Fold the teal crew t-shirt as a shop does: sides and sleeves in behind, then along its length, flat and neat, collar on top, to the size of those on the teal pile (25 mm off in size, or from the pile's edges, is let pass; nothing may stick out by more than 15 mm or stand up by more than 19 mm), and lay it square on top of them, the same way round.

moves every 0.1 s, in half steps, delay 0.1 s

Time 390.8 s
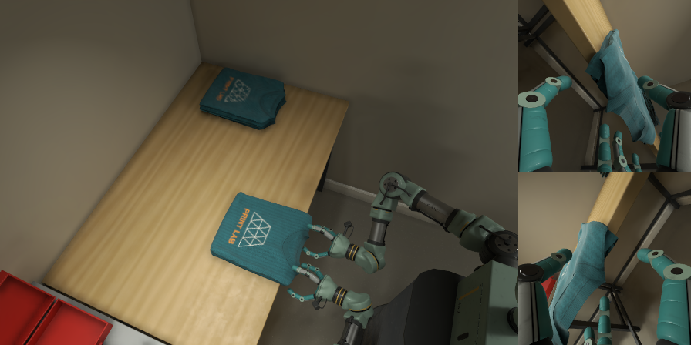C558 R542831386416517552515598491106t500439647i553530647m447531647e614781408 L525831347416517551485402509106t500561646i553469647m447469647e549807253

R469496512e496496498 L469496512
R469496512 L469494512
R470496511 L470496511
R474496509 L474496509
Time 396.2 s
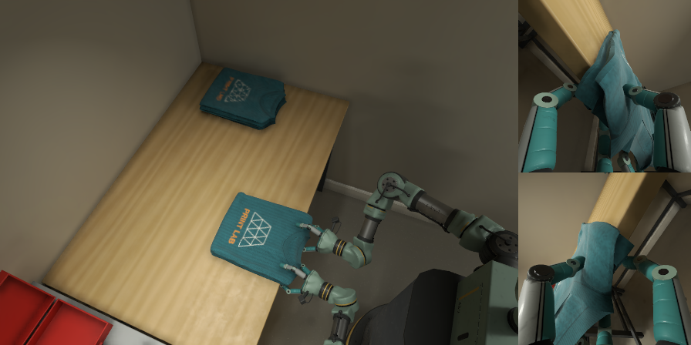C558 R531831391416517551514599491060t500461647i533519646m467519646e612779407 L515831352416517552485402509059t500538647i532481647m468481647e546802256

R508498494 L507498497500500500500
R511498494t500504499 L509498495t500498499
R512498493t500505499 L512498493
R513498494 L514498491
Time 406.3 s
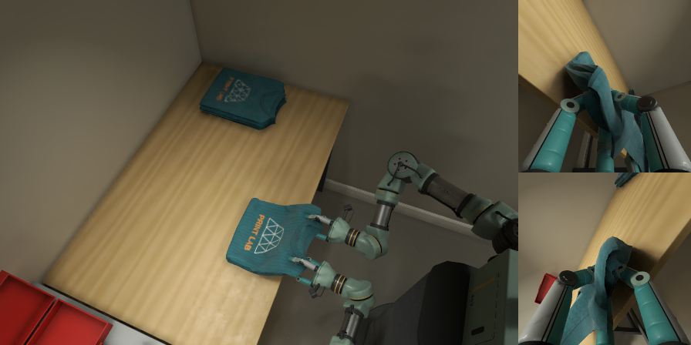C558 R537800388416518552515598491005t500490648i508508648m492507647e615753410 L520800349416518552485402509007t500515647i508495647m492496648e545779254

R503446497e496448498 L502446496e498446501
R503448497e497450497 L500446497e500448500
R503444497e497446497 L500444497e500444500
R502440499e497444497 L502440499e500442500
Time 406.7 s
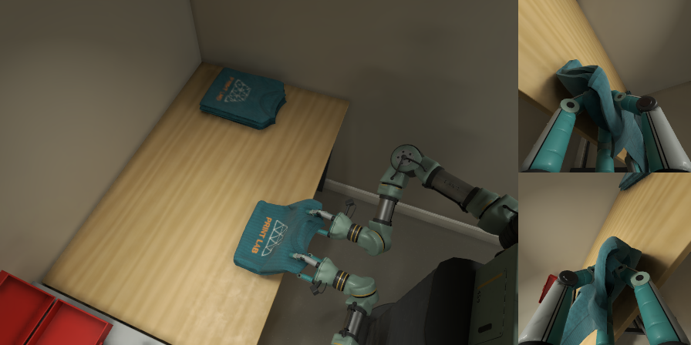C558 R537791388416518552515598491005t500490648i508508648m492507647e615744410 L520791349416518551485402509007t500515647i508495647m492495648e545770254

R502440499e496442498 L503440497e498440501
R502442499e496444498 L503444497e498442501
R503448497e495448497 L503448497e498446501
R502458496e495454494 L502458499e501452502
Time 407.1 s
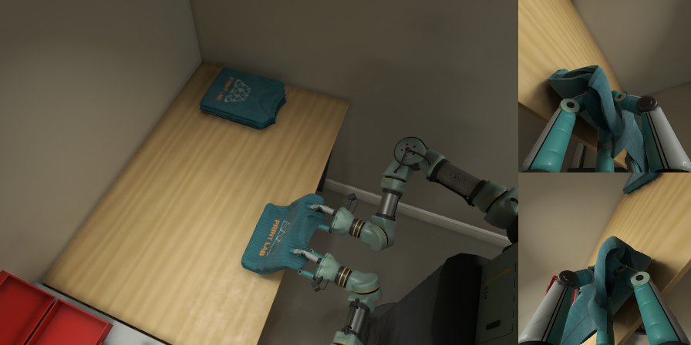C558 R537781388416518552515598491005t500490648i508508648m492507647e615735410 L521781349416518551485402509007t500515647i508495647m492495648e545760254

R502472496e495468494 L500472497e501464502
hold
hold
hold
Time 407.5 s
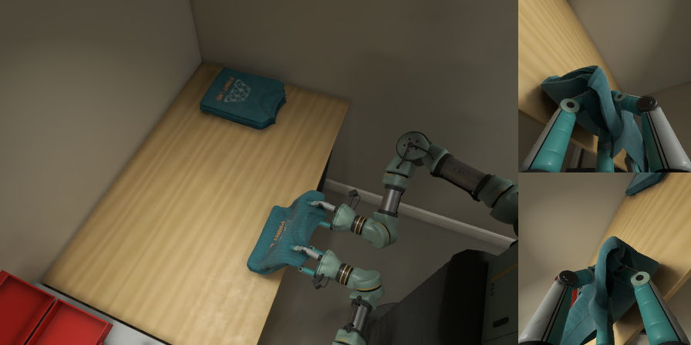C558 R537776388416518552515598491005t500490648i508508648m492507647e615729410 L520776349416517552485402509007t500515647i508495647m492495648e546754254

L502494499
L502492499501500502500
hold
hold
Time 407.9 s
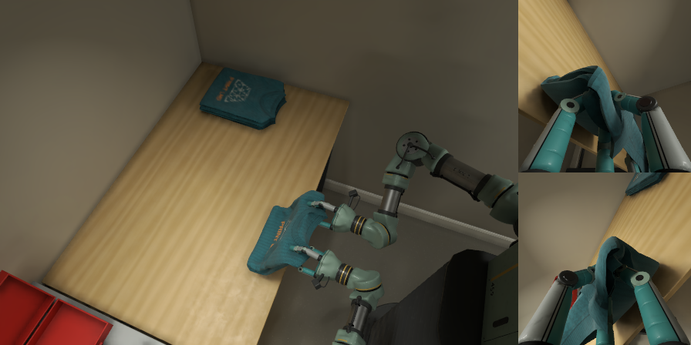C558 R537776388416518552515598491005t500490648i508508648m492507647e615729410 L520776349416517552485401509007t500515647i508495647m492495648e546754254

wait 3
R500486500 L499486498
R497474500 L497476500
R494462502 L493464501500502500500
R491458502500502500500 L493458501
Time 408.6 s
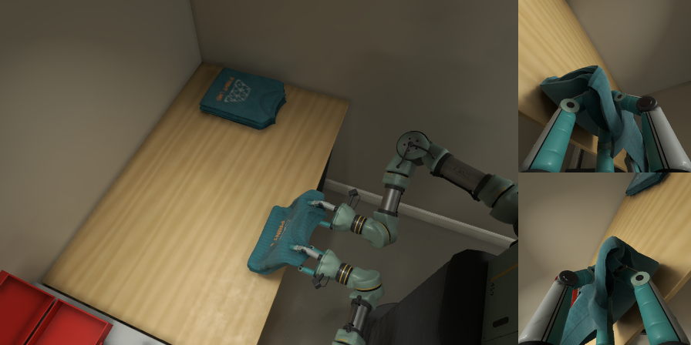C558 R537775388416518552515598491005t500490648i508508648m492507647e615728410 L520775349416517552485401509007t500515647i508495647m492495648e545753254

R490454503 L490452500
R490452503 L488450502
R488448504e493458501 L485448504
R487446506 L487446506500502500500
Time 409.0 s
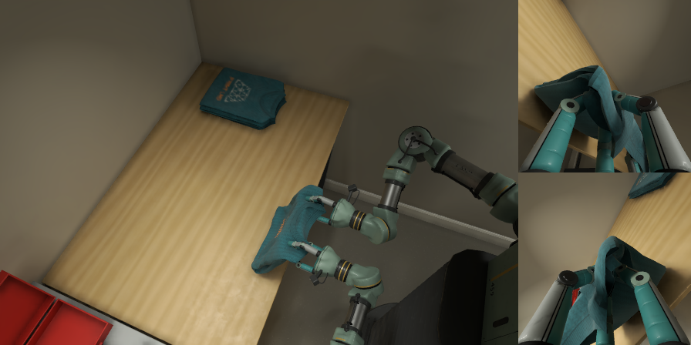C558 R535768389417518552515598491005t500490648i508508648m492507647e615723411 L518768350417517552485401509007t500515647i508495647m492495648e543749254

R485444507501502502500 L485444507
R484444508 L482444507
R481444508 L481444508501502502500e484450505
R479444509500502500500 L479444509e485450507
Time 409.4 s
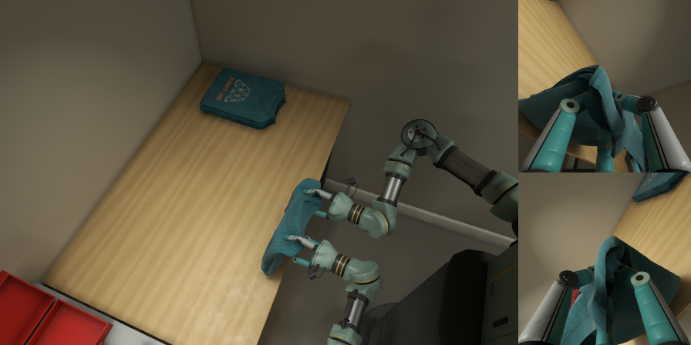C558 R532759390417517553515598491005t500490648i508508648m492507647e615717412 L515759351417517553485402509007t500515647i508495647m492495648e541744254

R479444512 L478444510e485450504
R477448513500504500500 L476446512500502500500e488458504
R476448515 L476448512
R476450515 L474450513500502500500
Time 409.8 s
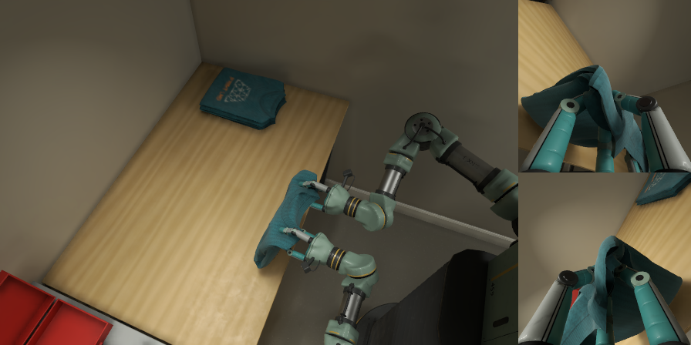C558 R528750393418517554515598491005t500490648i508508648m492507647e615710412 L511750354417517554486401509007t500515647i508495647m492495648e539736255

R474452516500502500500 L474452516500502500500
R474454519 L474454519500504500500
R472458520498502501500 L472458520
R474460521 L472462520
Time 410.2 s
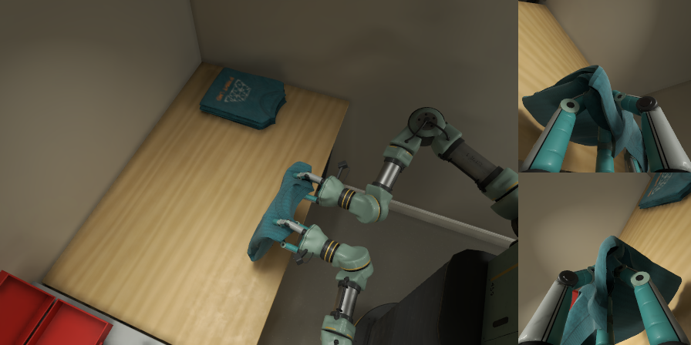C558 R524743396418517555515598490005t500490648i508508648m492507647e615704411 L506743357418517555486401510007t500515647i508495647m492495648e537729256

R472464523500502500500 L471464521500502500500
R473466524 L472466523
R472470525500502500500e492478491 L473468524501502502500
R473472527e492480491 L475472526501502502500
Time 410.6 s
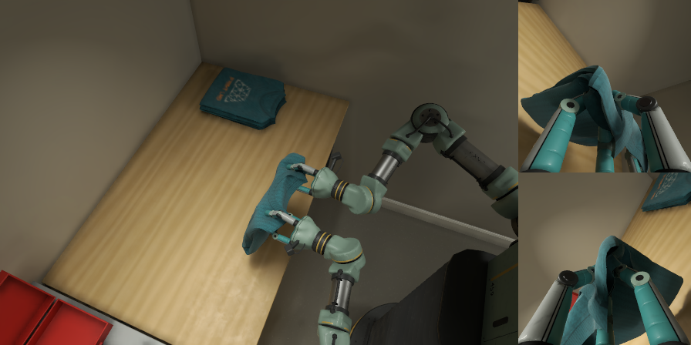C558 R518737400419518556514598490005t500490648i508508648m492507647e615700411 L501737361419517556486402510007t500515647i508495647m492495648e537724259

R474476529501502502500 L473476527
R474480529 L473478527500502500500
R476482530500502500500 L474482529500502500500
R476484530500502500500 L476484527500502500500
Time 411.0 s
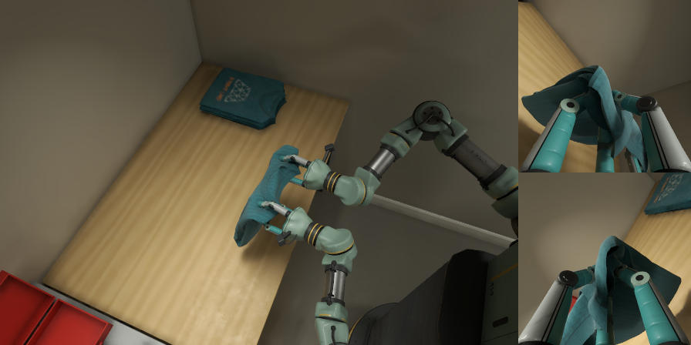C558 R513733406419517557514599490005t500490648i508508648m492507647e614697410 L496733366419517557486401510007t500515647i508495647m492495648e537720263

R477486529500502500500 L476486527500502500500
R477488529 L479488528500502500500
R479490528500502500500 L477488526
R481490528 L482490525501502502500
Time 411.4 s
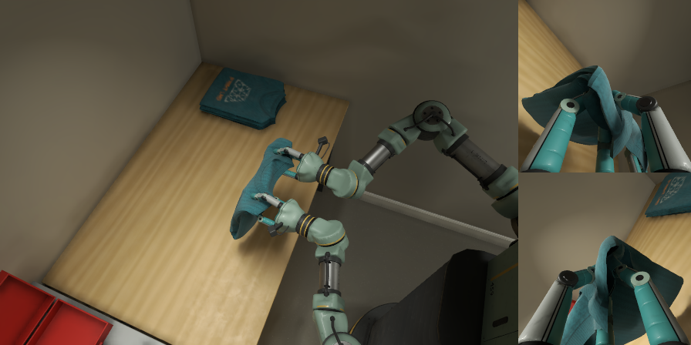C558 R509732411420517558514598490005t500490648i508508648m492507647e614696409 L491731372420517558486401510007t500515647i508495647m492496648e538717267

R485492525 L483492524
R486492524501502502500 L486494521500502500500
R488494520 L488496520500502500500
R490496519 L490496516
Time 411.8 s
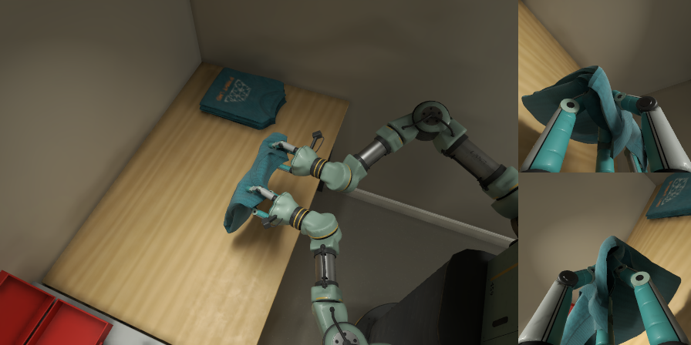C558 R505731416421517558514598490005t500490648i508508648m492507647e613696409 L488731377421517558487401510007t500515647i508495647m492496648e540716272

L495496509
hold
L500496497
hold
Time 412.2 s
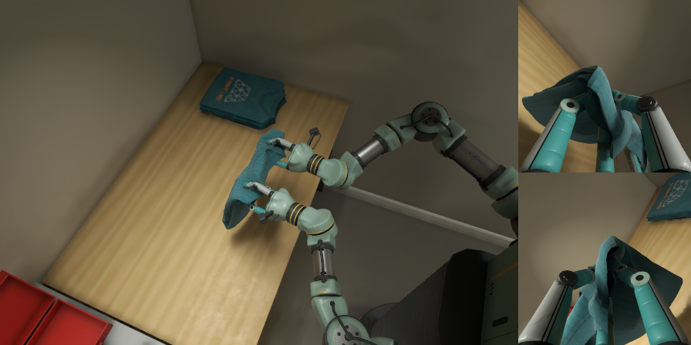C558 R504731419421517559513599490005t500490648i508508648m492507647e613696409 L486731380421517559487401511007t500515647i508495647m492496648e541716274

hold
hold
hold
L503496495
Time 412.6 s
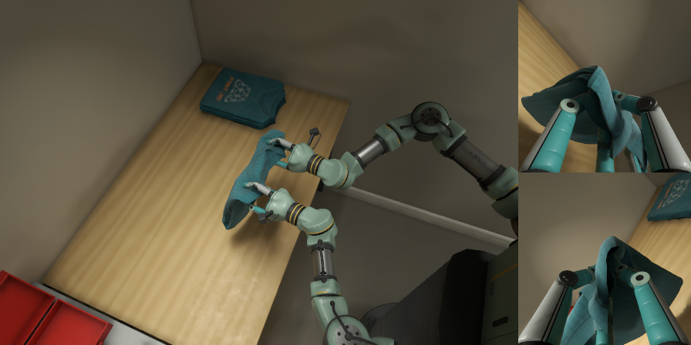C558 R504731419421517559513599490005t500490648i508508648m492507647e613696409 L486731380421517559487401511007t500515647i508495647m492496648e541716274

R502496496
hold
L502496493
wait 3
Re496510498
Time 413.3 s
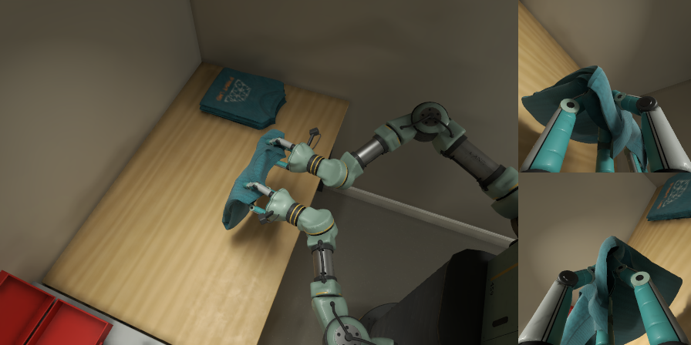C558 R504731419421517559513599490005t500490648i508508648m492507647e612696409 L487731379421517559487401511007t500515647i508495647m492496648e541716274

Re499534506
Re506560513
R503496497e507578515
R503496497500500500500e507580512
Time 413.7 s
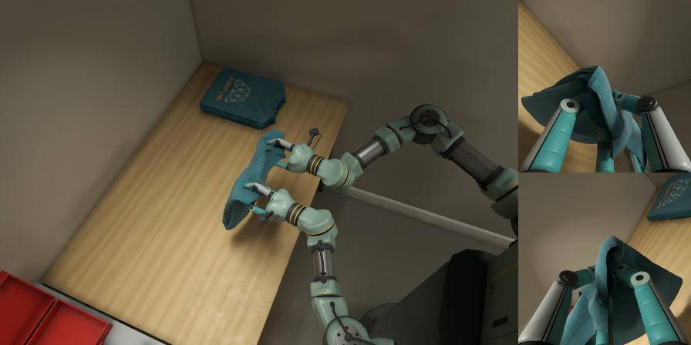C558 R504731419421517559514599490005t500490648i508508648m492507647e613700410 L486730379421517559487401511007t500515647i508495647m492496648e541716274

Re505580506 Le502502506
Re503582500
Re502582496
Re497580490
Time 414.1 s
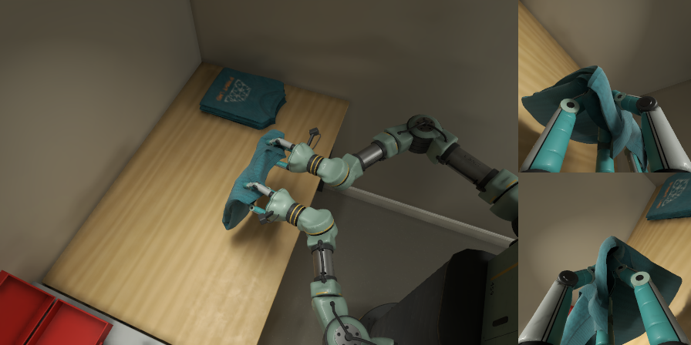C558 R504731419421518559514598489005t500490648i508508648m492507647e615714412 L486731379421517559487401511007t500515647i508495647m492496648e541716274

Rm519487486e496578485
R502496496e495576481
Re494576477
Re492576471
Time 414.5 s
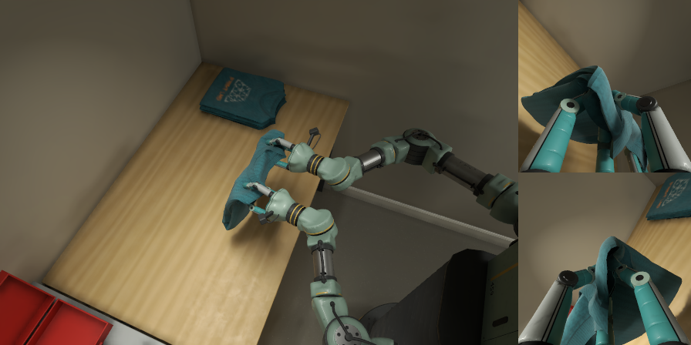C558 R504731419421518559514598489005t500490648i508508648m492507647e616727411 L486731379421517559487401511007t500515647i508495647m492496648e541716274

Re491576466
Re490574462
Re486570457
Re484568451
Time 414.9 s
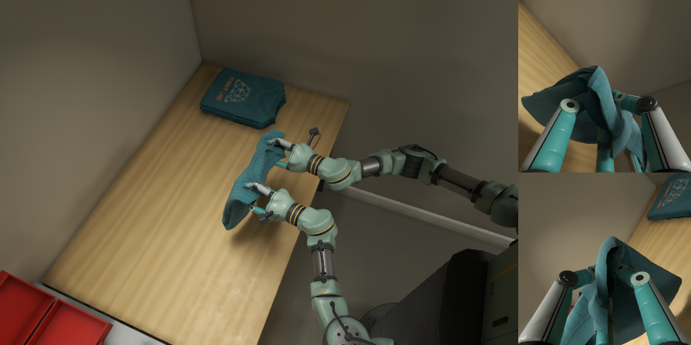C558 R504731419421518559514598489005t500490648i508508648m492507647e615739406 L486731379421517559487401511007t500515647i508495647m492496648e541715274

R502496496e482566445
Re479560442
Re478558438
Re477552434
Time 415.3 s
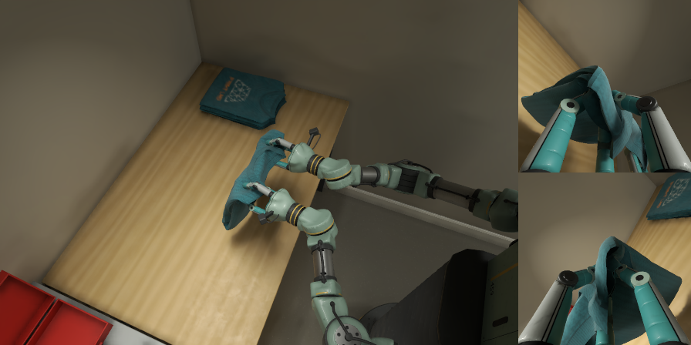C558 R504730419421517559514598489005t500490648i508508648m492507647e612751398 L486731379421517559487401511007t500515647i508495647m492496648e541716274

Re473548429
Re474542426
Re471536423
Re470530421
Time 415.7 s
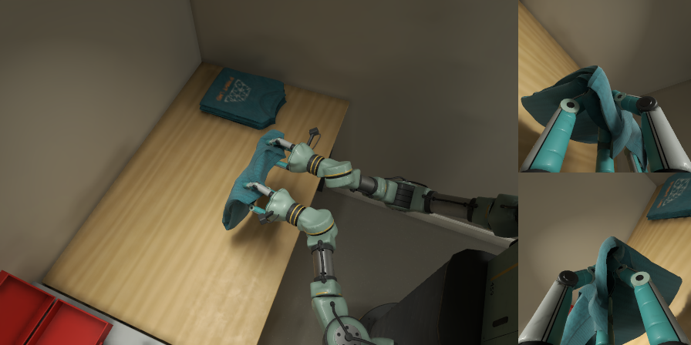C558 R504731419421517559514598489005t500490648i508508648m492507647e609760386 L486731379421517559487401511007t500515647i508495647m492496648e541715274

Re469524420
Re474516433
hold
hold
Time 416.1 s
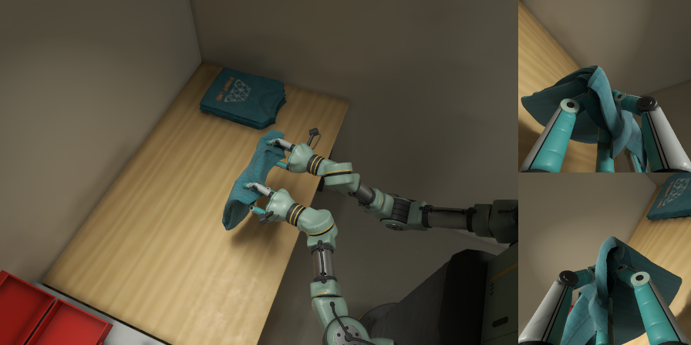C558 R504731419421517559514598490005t500490648i508508648m492507647e604765373 L486731379421517559487401510007t500515647i508495647m492496648e541716274

hold
hold
hold
hold
hold
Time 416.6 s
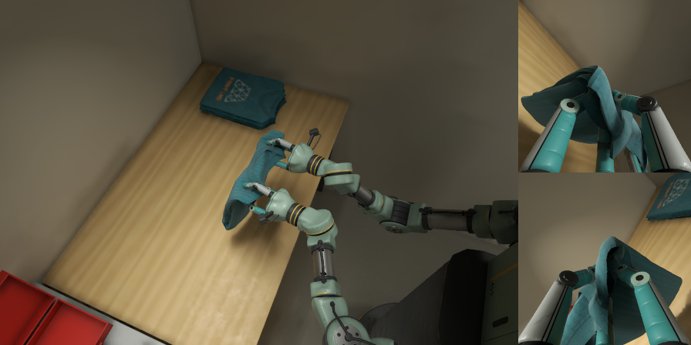C558 R504731419421517559514599490005t500490648i508508648m492507647e603765371 L486731379421517559487401510007t500515647i508495647m492496648e541716274

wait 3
B501498500
B505493500
B510487500
B515482500
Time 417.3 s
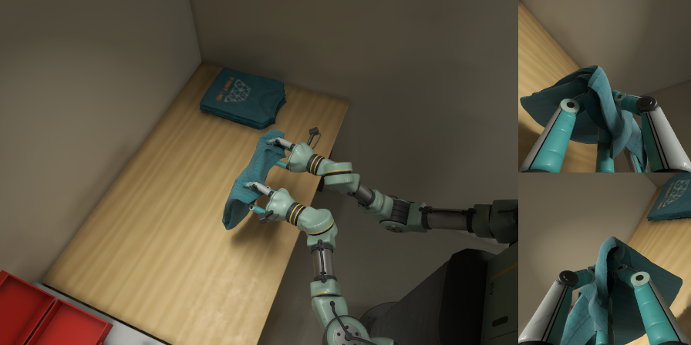C558 R504730420421517559514599490005t500490648i508508648m492507647e603765372 L486730380421516559487401510007t500515647i508495647m492496648e540716275

B519476500
B522471500
B526466500
B530461500
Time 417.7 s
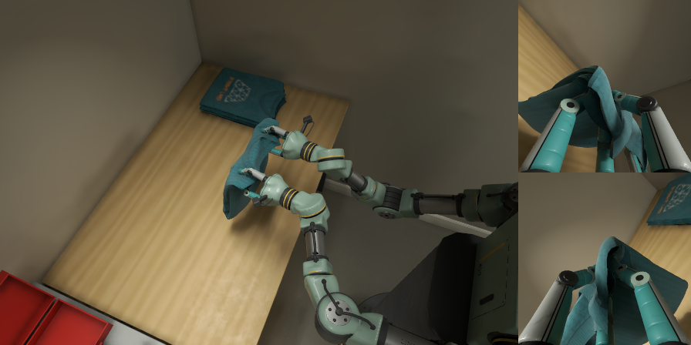C558 R500731434421517559514599490005t500490648i508508648m492507647e600765384 L482731394421517559487401510007t500515647i508495647m492496648e538716287

B533457500
B536453500
B539450500
B542447500
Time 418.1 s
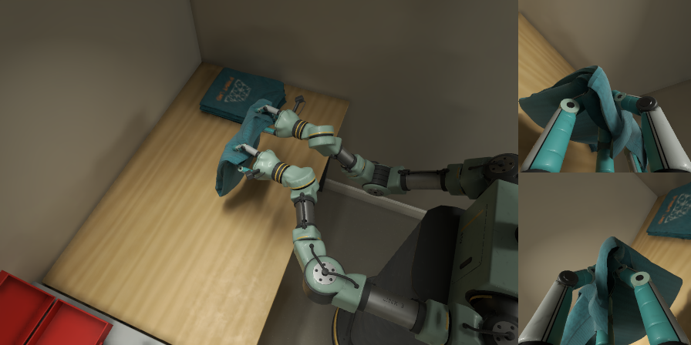C558 R495730456421517559514599490005t500490648i508508648m492507647e595765405 L477730416421517559487401510007t500515647i508495647m492496648e532716308

B543445500
B544442500
B545441500
B546440500
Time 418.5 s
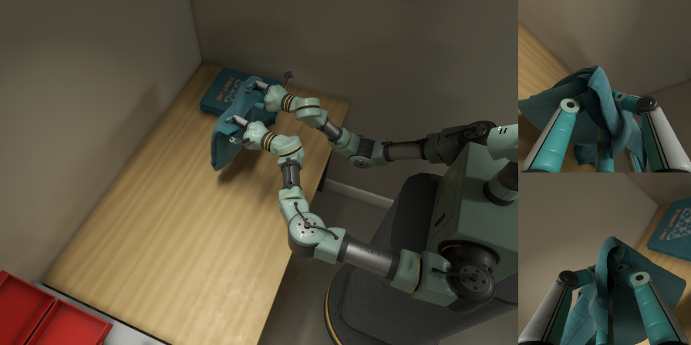C558 R487731485421517559514599490005t500490648i508508648m492507647e588765434 L470731445421517559487401510007t500515647i508495647m492496648e525716337

B547440500
B547440500
B546441500
B544443500
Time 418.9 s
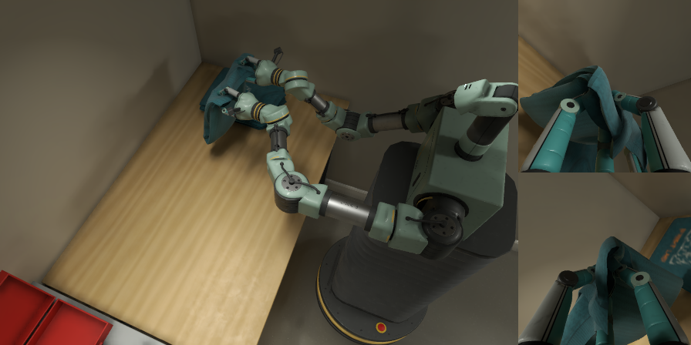C558 R480731516421517559514599490005t500490648i508508648m492507647e580765464 L462731476421517559487401511007t500515647i508495647m492496648e518716367

B543445500
B541447500
B539450500
B536453500
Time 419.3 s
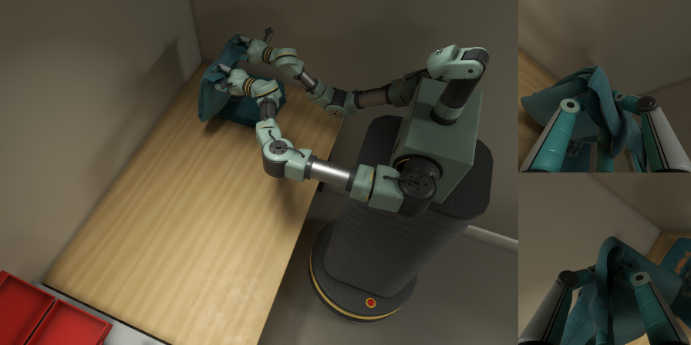C558 R473731544421517559514599490005t500490648i508508648m492507647e573765493 L455731504421517559487401511007t500515647i508495647m492496648e510715396

B533457500
B530461500
B527466500
B523471500
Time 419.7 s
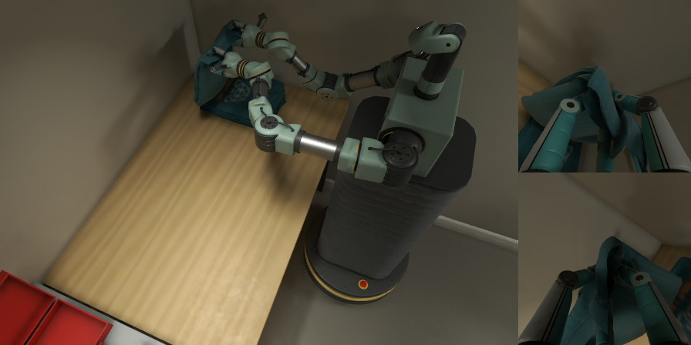C558 R468731566421517559514599489005t500490648i508508648m492507647e568765515 L450731526421517559487401511007t500515647i508495647m492496648e505715418

B518476500
B514482500
B510487500
B506493500
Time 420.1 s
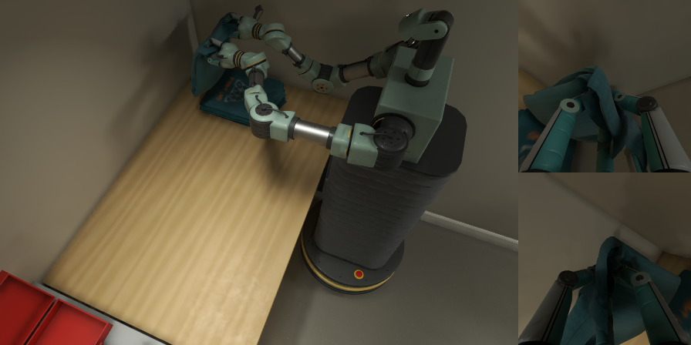C558 R465731577421517559514599489005t500490648i508508648m492507647e564765528 L447731537421517559487401511007t500515647i508495647m492496648e502715431

hold
hold
hold
hold
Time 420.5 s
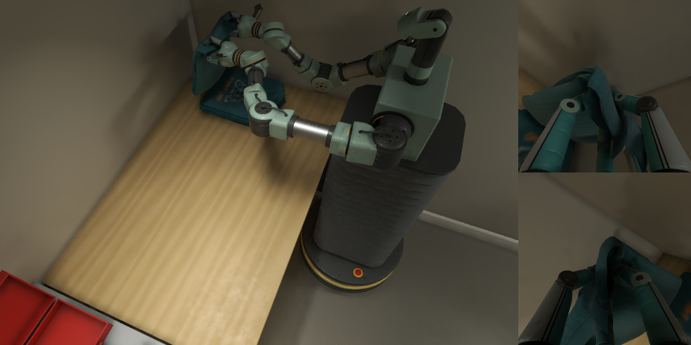C558 R464730578421517559514599490005t500490648i508508648m492507647e564765530 L447730538421517559487401510007t500515647i508495647m492496648e501715433

hold
hold
hold
hold
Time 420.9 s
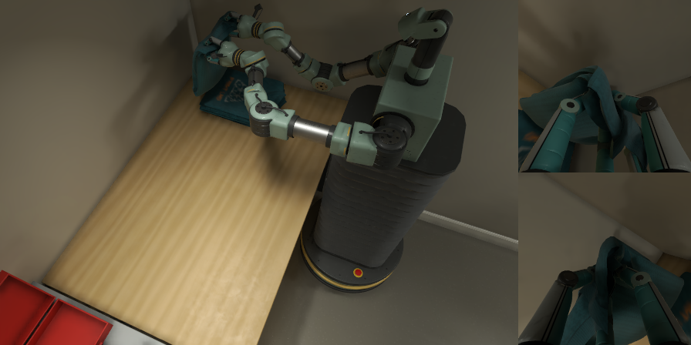C558 R464731578421517559514599490005t500490648i508508648m492507647e564765530 L447731538421517559487401511007t500515647i508495647m492496648e501716433

hold
hold
hold
hold
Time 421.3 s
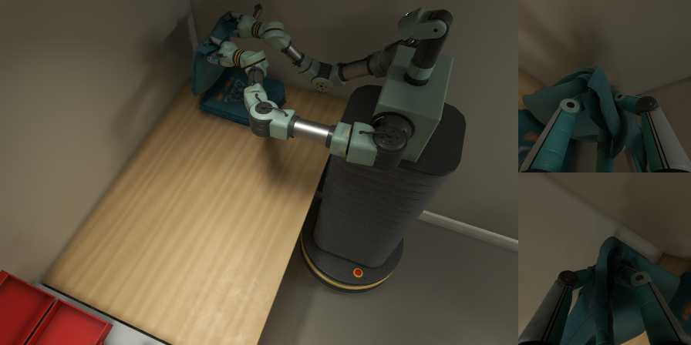C558 R464730578421517559514599490005t500490648i508508648m492507647e564765530 L447730538421517559487401510007t500515647i508495647m492496648e501716433

hold
hold
hold
hold
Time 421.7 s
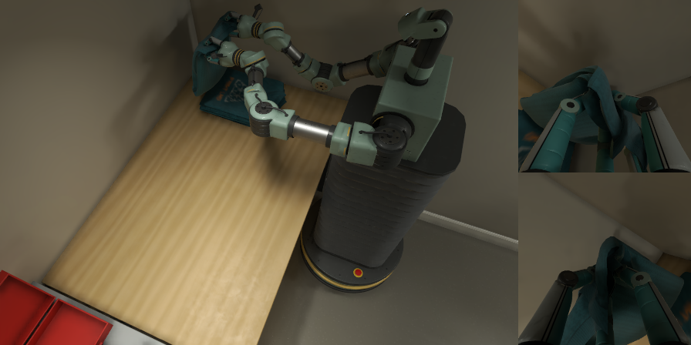C558 R464731578421517559514599490005t500490648i508508648m492507647e564765530 L447731538421517559487401510007t500515647i508495647m492496648e501716433

hold
hold
hold
R500496503 L501498502
R498498507 L497498505
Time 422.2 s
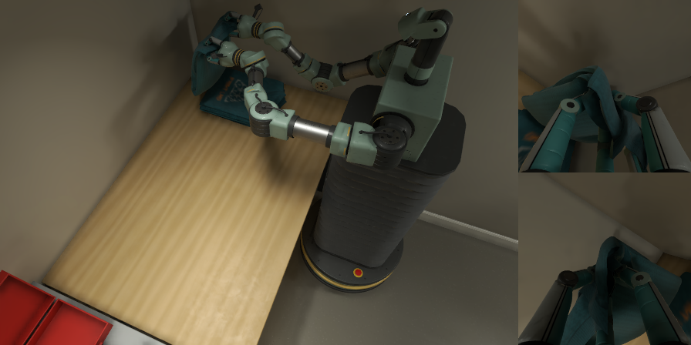C558 R464731578421517559514599490005t500490648i508508648m492507647e564765530 L447731538421517559487401510007t500515647i508495647m492496648e501716433

R496498511 L496498511
R494498515 L493498513
R493498516 L493498516
R493500516 L491500515
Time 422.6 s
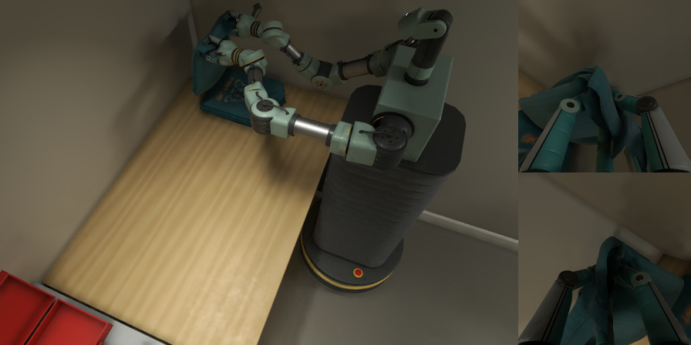C558 R463731580421517559514599490005t500490648i508508648m492507647e564764532 L445731541421517559487401510007t500515647i508495647m492496648e502715435

R493500516 L493502516
R491502518 L493502516
R491504518 L491504515
R493506516 L494506515
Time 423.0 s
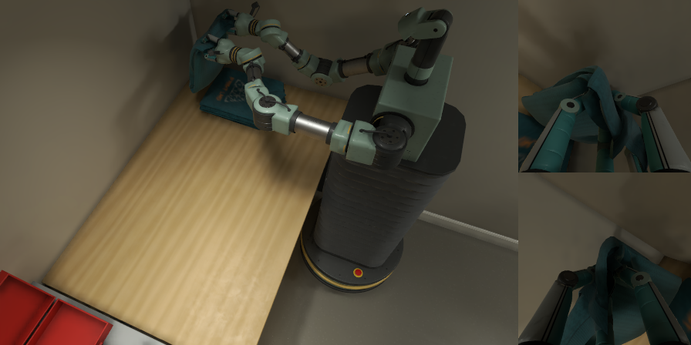C558 R461732584421517559514599490005t500490648i508508648m492507647e563763534 L443732544421517559487401511007t500515647i508495647m492496648e504716439

R493508513 L493508513
R494508512 L494510512
R496510511 L495512509
R496512511 L495514507
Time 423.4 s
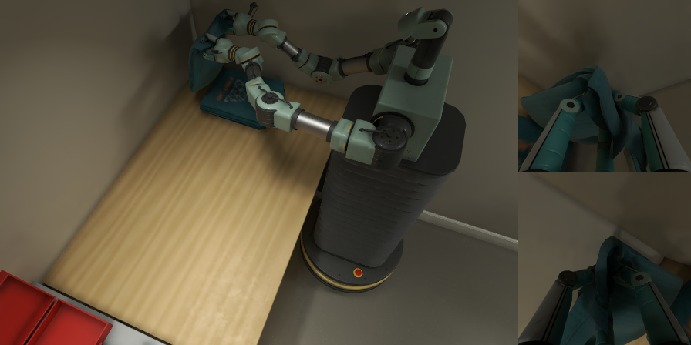C558 R459734586421517559514598490005t500490648i508508648m492507647e564762536 L442734547421517559487401510007t500515647i508495647m492496648e506716443

R496512508 L497514505
R497514505 L498514504
R500514503 L500514503502500499500
R500514500 L500514500
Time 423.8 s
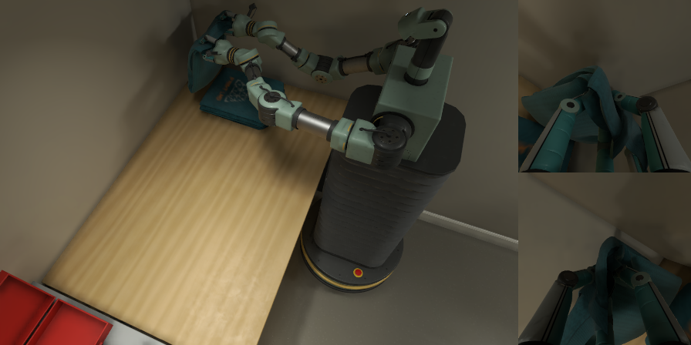C558 R458737588421517559514599490005t500490648i508508648m492507647e564761537 L441737549421517559487401511007t500515647i508495647m492496648e508718446

R500514500 L502512499
R502512499 L502512496
R502512499 L502510496
R503508497 L502510496
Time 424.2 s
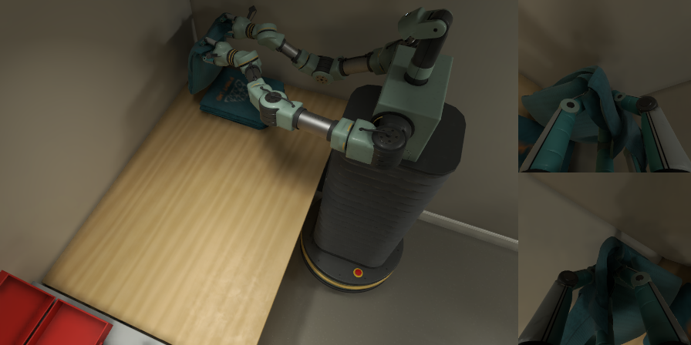C558 R458740589421517559514599490005t500490648i508508648m492507647e565762537 L440740550421517559486401510007t500515647i508495647m492496648e509720448

R503508497 L503508495
R506510495 L506510495
R508512494 L509512492
R509514492 L511514491
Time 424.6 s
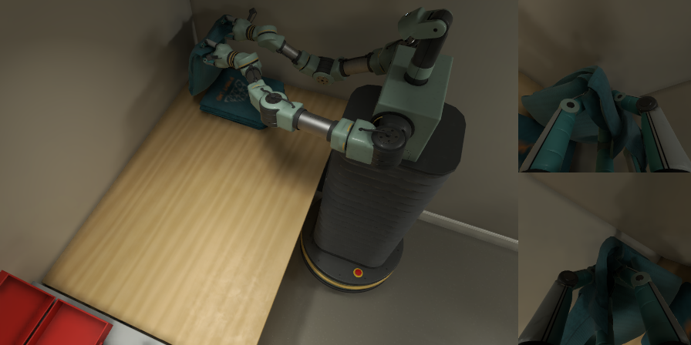C558 R458742589421517559514599490005t500490648i508508648m492507647e566763537 L441742550421517559486401510007t500515647i508495647m492496648e509721448

R511514494 L512516490
R512516493 L512516490
R516516492 L515516490500500500500
R518516491 L518516488
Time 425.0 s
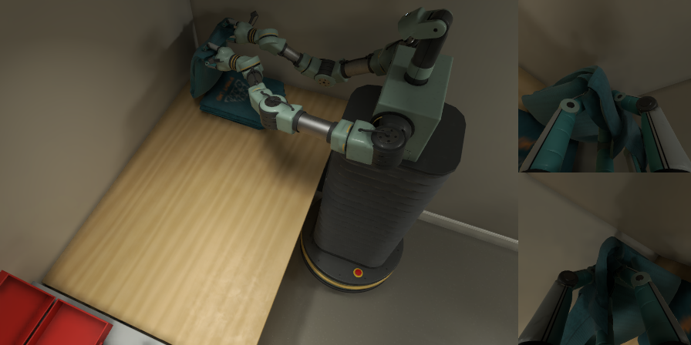C558 R460746588421517559514598490005t500490648i508508648m492507647e568766537 L442745549421517559486401510007t500515647i508495647m492496648e509724447

R521514488499500498500e511518491 L524516488499500498500
R526514487e514520491 L526516484
R529514485499498498500e516522492 L529514485499498498500
R531516485 L530516483
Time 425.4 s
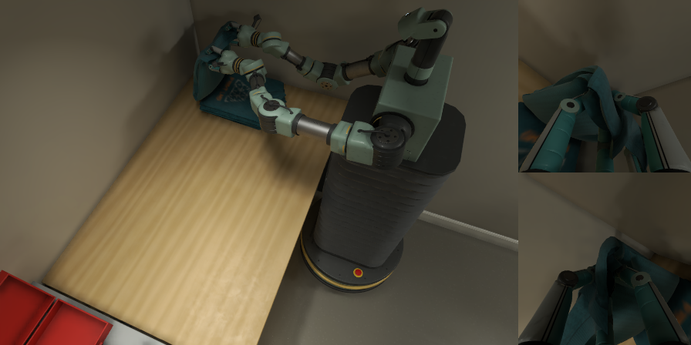C558 R463749587421518559514598489005t500490648i508508648m492507647e570769535 L446749547421518559486402511007t500515647i508495647m492496648e508726445

R531514485 L533516484
R531516485 L533518484
R530516486499500498500 L530516483499498498500
R529518485 L529516485
